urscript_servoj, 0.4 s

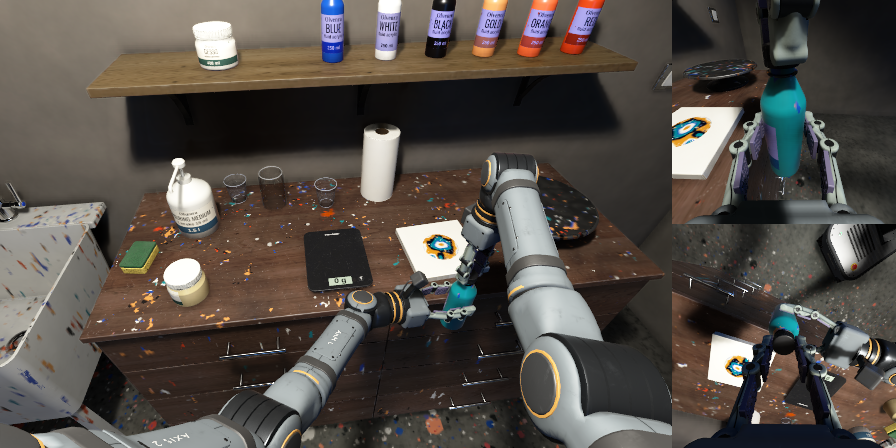R joints 62 -16 35 -8 -98 -39, 655 -55 1082, 0 0 -100, -79 62 0, 29. L joints 26 -9 47 -96 47 -105, 654 -54 987, 57 -81 -17, -82 -57 -1, 48. Torso joints 881. Head 21 42. Camera 135 30 1622, 69 27 -67, 36 -93 0
servoj([1.0842, -0.2827, 0.6148, -0.1329, -1.7113, -0.6731]) # right
rq_move(185) # right
servoj([0.4459, -0.1622, 0.8163, -1.6740, 0.8269, -1.8375]) # left
rq_move(140) # left
set_torso([0.881])
set_head([0.3682, 0.7339])

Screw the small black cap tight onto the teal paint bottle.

servoj([1.0814, -0.2834, 0.6174, -0.1334, -1.7110, 0.4164]) # right
rq_move(255) # right
servoj([0.4449, -0.1632, 0.8218, -1.6832, 0.8252, -1.8281]) # left
rq_move(162) # left
